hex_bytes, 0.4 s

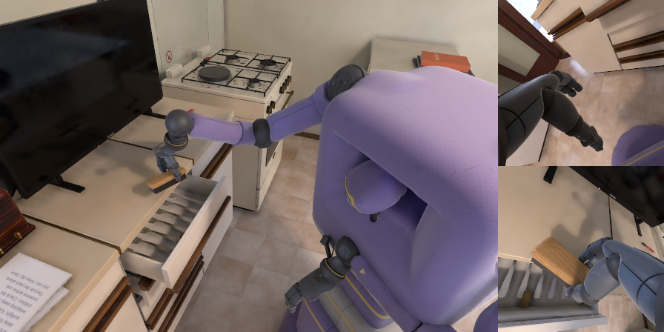R -221 597 711, 18 97 -19, -67 26 69, 38, tips 17 11 105, 26 64 106, 7 64 106. L 177 785 423, 7 100 3, 90 -7 43, 83, tips 17 11 104, 26 -92 107, 7 -92 107. Camera 1511, 2 62 79, 100 -2 0

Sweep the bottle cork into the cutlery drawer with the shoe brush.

800800800800800800B90800800800800800800800800800800800800800800800000800800800800800800800800800
